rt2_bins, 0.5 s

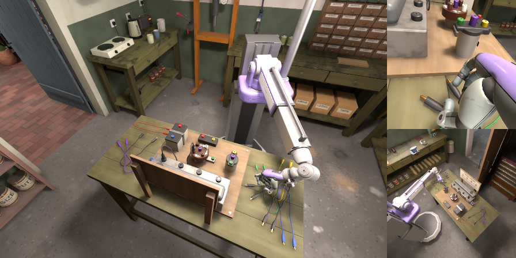R 719 -47 912, 34 -30 -89, -72 -69 -4, 9, tips 17 28 104, 18 68 105, 6 36 87, -8 32 78, -18 32 71. Base. Camera 1155 -319 1762, -69 -9 -72, -11 99 -2

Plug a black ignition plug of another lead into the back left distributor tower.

0 128 130 91 127 137 100 230 128 128 128 128 128 128 128 128 128 128 128 128 128 128 128 128 128 128
